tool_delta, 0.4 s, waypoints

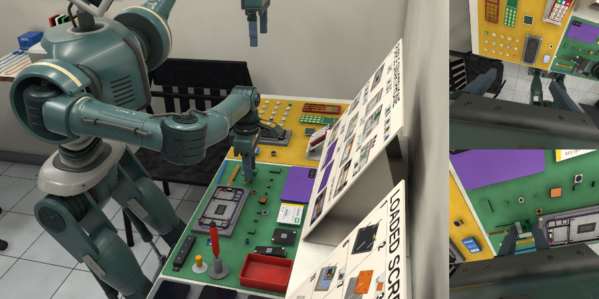R 20 710 1079, 2 100 1, -27 1 -96, 32. L 70 439 1369, 0 100 0, -29 0 -96, 110. Base. Camera 759, -3 51 86, 100 7 0

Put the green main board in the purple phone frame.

R462569501499499503498 L500500500500500500500 B500500500
